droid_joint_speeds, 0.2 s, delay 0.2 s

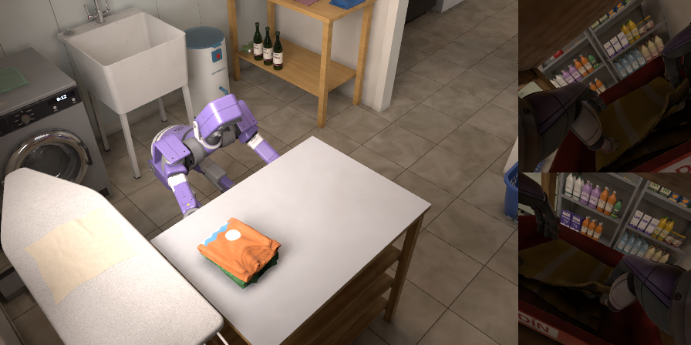R joints 119 24 -72 73 43 -56 57, 795 -54 541, 14 21 -97, 99 -1 14, 1, tips 11 41 122, 16 57 125, 4 57 124, -13 51 122. L joints 97 14 -32 83 10 -68 31, 804 100 574, 34 -3 -94, -94 1 -34, 62, tips 15 -8 124, 21 -85 125, 4 -85 125, -13 -86 122. Torso joints 24. Base. Camera 1569 -947 2102, -55 49 -67, 69 73 -3

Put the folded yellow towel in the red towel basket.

[-0.02, 0.04, 0.01, 0.10, -0.14, 0.02, 0.08, 1.00, 0.000, 0.000, 0.000, 0.000, 0.000, 0.000, 0.000, 0.000, 0.000, 0.000, 0.000, 0.000, 0.00, 0.00, 0.00, 0.00, 0.00, 0.00, 0.00, 0.35, 0.000, 0.000, 0.000, 0.000, 0.000, 0.000, 0.000, 0.000, 0.000, 0.000, 0.000, 0.000, 0.000, 0.000, 0.000, 0.00]
